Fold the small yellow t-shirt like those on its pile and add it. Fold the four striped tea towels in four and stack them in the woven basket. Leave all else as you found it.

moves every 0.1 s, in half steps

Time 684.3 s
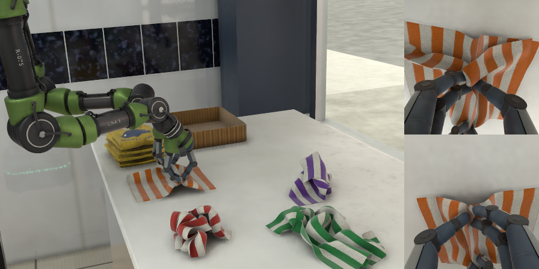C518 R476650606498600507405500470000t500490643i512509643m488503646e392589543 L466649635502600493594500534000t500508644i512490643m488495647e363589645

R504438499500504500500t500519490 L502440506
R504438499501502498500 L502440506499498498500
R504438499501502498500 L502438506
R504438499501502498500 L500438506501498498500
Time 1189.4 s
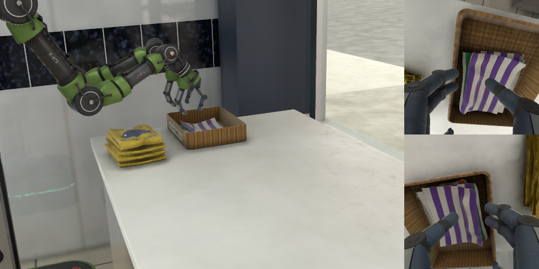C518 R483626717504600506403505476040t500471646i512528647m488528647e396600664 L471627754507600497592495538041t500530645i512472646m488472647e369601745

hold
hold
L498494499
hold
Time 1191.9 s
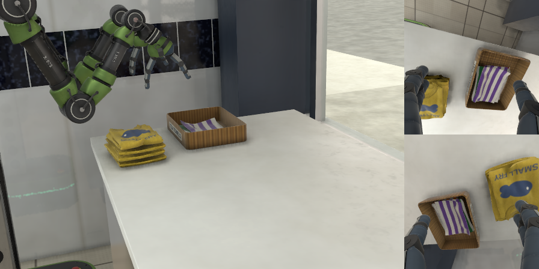C518 R465593692513599505402514483126t500425645i512574647m488573647e390604657 L442593763513599504589487543126t500575645i512426647m488426646e362604747

hold
hold
hold
hold
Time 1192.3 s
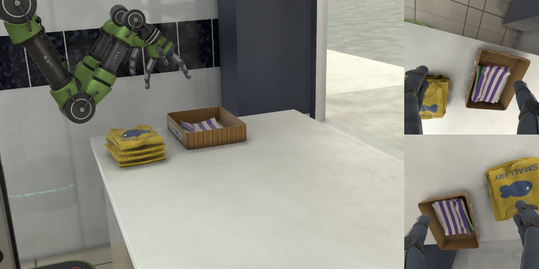C518 R465593692513599505402514483126t500425645i512574647m488573647e390604657 L442593763513599504589487543126t500575645i512426647m488426646e362604747

hold
hold
hold
hold
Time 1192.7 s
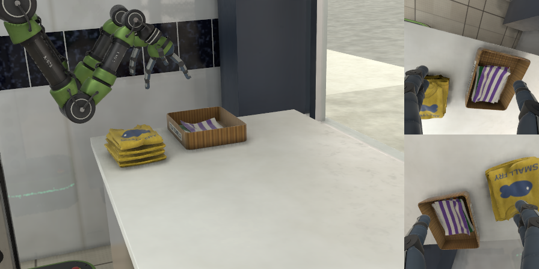C518 R465593692513599505402514483126t500425645i512574647m488573647e390604657 L442593763513599504589487543126t500575645i512426647m488426646e362604747

done
